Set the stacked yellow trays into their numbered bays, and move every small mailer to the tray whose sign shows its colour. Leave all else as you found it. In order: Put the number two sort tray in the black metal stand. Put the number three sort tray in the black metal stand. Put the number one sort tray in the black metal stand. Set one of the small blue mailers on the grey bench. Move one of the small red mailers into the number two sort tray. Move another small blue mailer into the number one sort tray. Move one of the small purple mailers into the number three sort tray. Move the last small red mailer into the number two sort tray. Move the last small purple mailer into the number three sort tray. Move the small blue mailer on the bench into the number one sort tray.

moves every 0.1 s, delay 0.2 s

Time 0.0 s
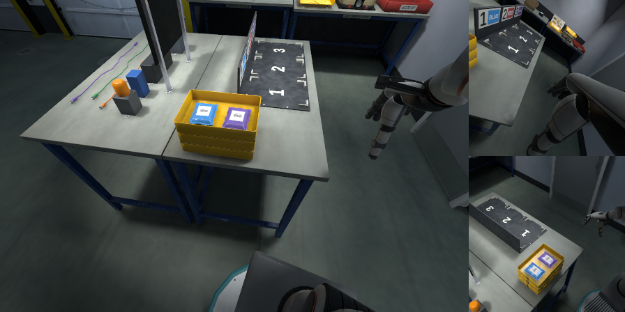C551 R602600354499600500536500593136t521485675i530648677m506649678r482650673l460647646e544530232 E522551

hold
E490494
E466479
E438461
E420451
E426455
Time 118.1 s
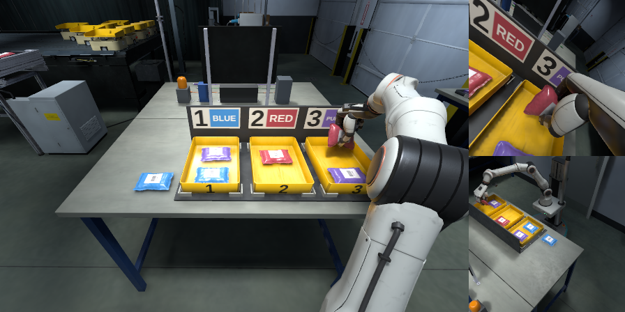C537 R610613424500600500499500600000t522551674i524573674m509563590r486558581l470558573e566547300 E500538

Rt504535486r500502498
Rt504536485i506469484
Rt504535486i506470485
Rt504534486
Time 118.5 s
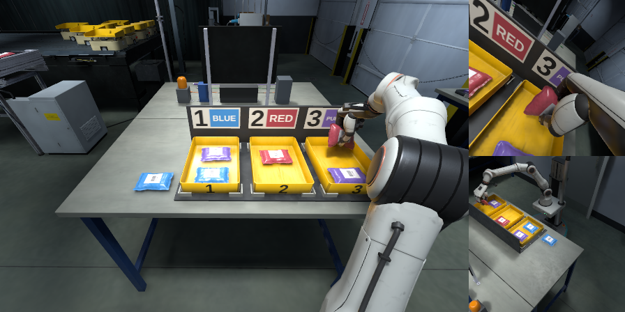C537 R610614424500600500499500600000t522552674i524573675m509564589r486560579l469559572e566547300 E500538

Rt503532487i505472486
Rt503531488i505473487
R497497498t503527490i504477489
R486491492t503525491i504478490
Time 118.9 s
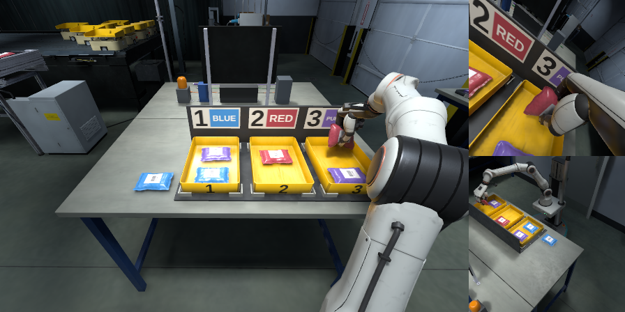C537 R610614424500600500499500600000t522552675i524573676m509565589r486561579l469559572e566547300 E500538

R472485486t502524492i503479491
R456482479t502523492i503481492
R446485474t502522493i503482493
R441490472500499500500t502521493i503483493
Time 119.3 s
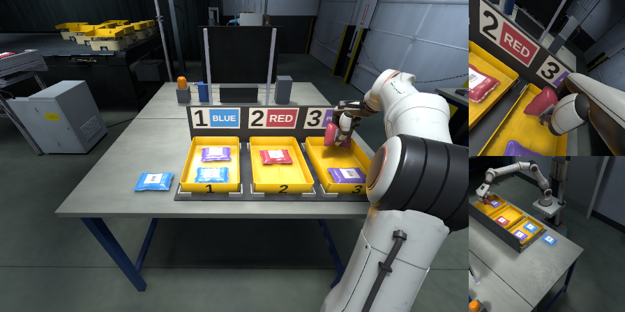C537 R601610420500600501499499600000t521551675i524573676m509565589r486561579l469559572e563543296 E500538

R441496471t502520494i503485494
R440499471t502518495i503486495
R439499471t501517495i502488495
R439499470t501515495i501489496
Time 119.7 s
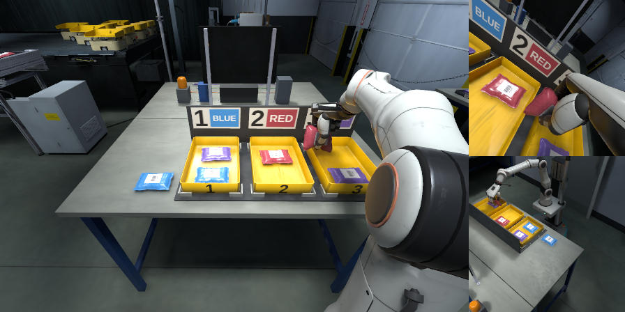C537 R577607408500600502499498600000t522551676i524573676m509565589r486561579l469559572e551535278 E500538

R444504472t501513496i501491497
R453521477t501511497i501493498
R465537484t501510497i501493498
R483542492t500509498i500494498
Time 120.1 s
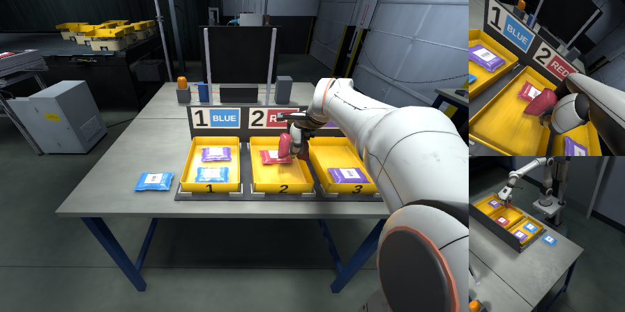C537 R552608396501600502499498600000t522550676i524574677m509565589r486561579l469559572e544533261 E500538

R495540497499499501500t500508498i501495499
R501532500t499507498i500497499m500499501r499500501l501500501
R502522500t499506498i500498499m500499503r500499502l501499502
R501509499t500506499m500498505r500499504l501498504
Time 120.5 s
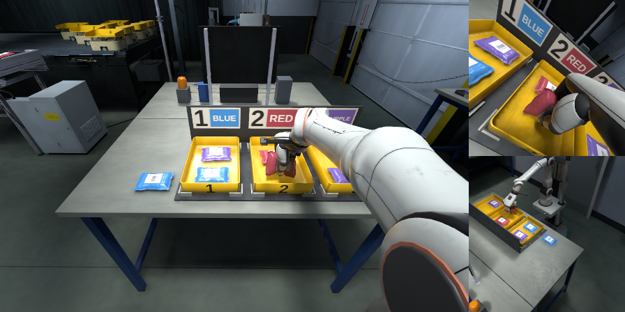C537 R545626392500600500498500600000t522549677i524575678m509565589r486561579l469559572e544533259 E500538

Rt500505499i500498500m500499506r500498505l501498504
Rt500506499m500499506r500499505l501499504
Rr500499503
Rr500499502l501499502
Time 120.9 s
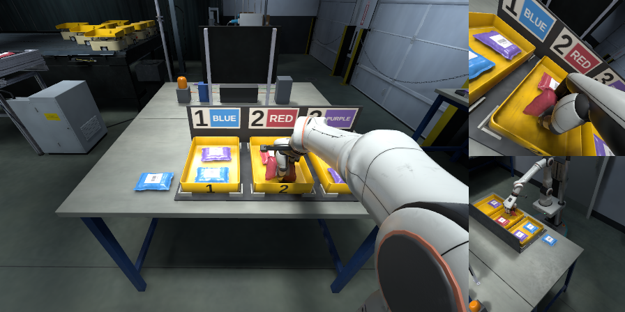C537 R545630392500600500498500600002t522547678i523577679m509563594r486559584l469557576e544533261 E500538

Rm500500503r500499502l500499502
R500500500m500500503r500499502l500499502
Ri501496499m500500504r500500502l500500502
Rt500506499r500500502l501500502
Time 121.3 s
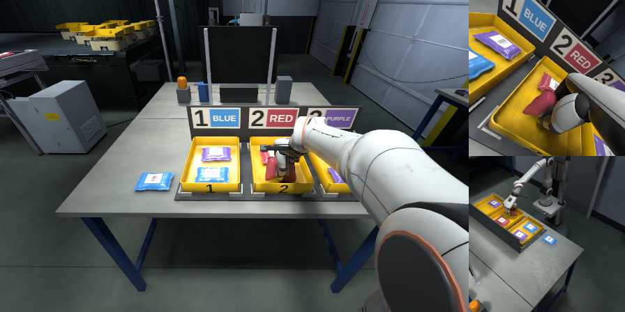C537 R545630392500600500498500600002t522547678i523578679m509562597r486558587l470556579e544533261 E500538

Rm500500503r500500502
Ri500497499m500500503l501500501
Rt500498499i499506500r500500502l500500501
Rt500481500i498525501m499500504r500500503l500500502
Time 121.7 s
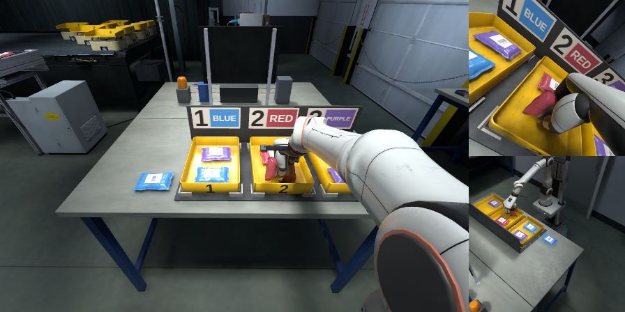C537 R545630392500600500498500600002t521546678i523578679m509562600r486558590l470556581e544533261 E500538

Rt500469499i499532500m499500504l500500503
R501499499t500471498i499530498r500499502
Rt500479498i500526497m500500502
Rt500493499i500512499
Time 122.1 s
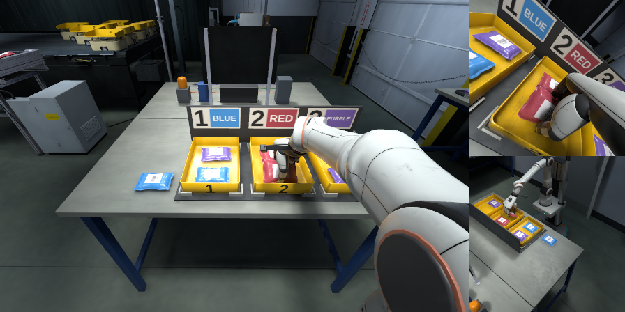C537 R545630392500600500498500600046t521519677i522610679m508562605r486557593l470556584e544533261 E500538

Rt500499500i500504500
Rt500502500
hold
Rt500501500i500499500
hold
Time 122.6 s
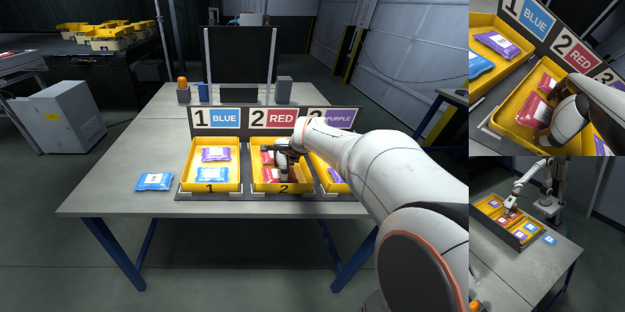C537 R545630392500600500498500600058t521512676i522621678m509562606r486557593l470556585e544533261 E500538

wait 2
R500498500
R500486500
R498471500
R487460506
R472460514500499500500
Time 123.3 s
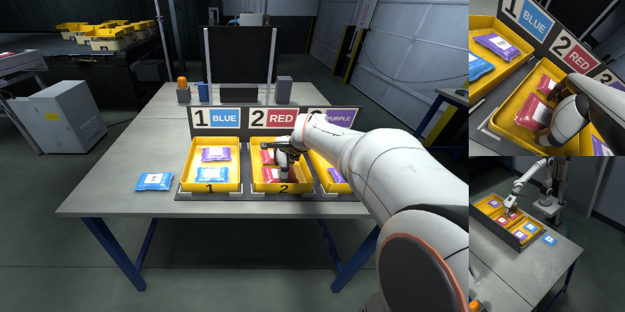C537 R545626393500600500498500600057t521513676i522620678m509562606r486557593l470556585e544533261 E500538

R456474521499498500500
R447490526499498500500
R442500528500498500500
R441500529501497500500
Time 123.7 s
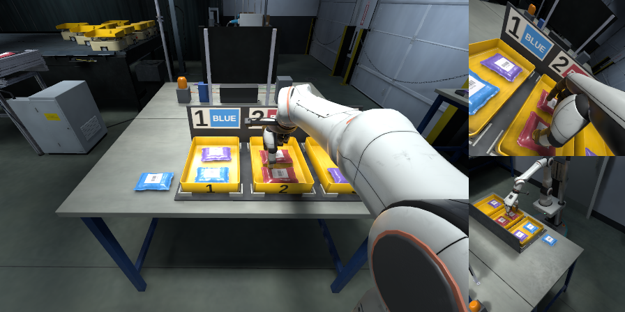C537 R531613399500600500497500600057t521513676i522620678m509562606r486557593l470556585e544533263 E500538

R441500528
R442501528501498501500
R444506527501498502500
R447510526501498502500
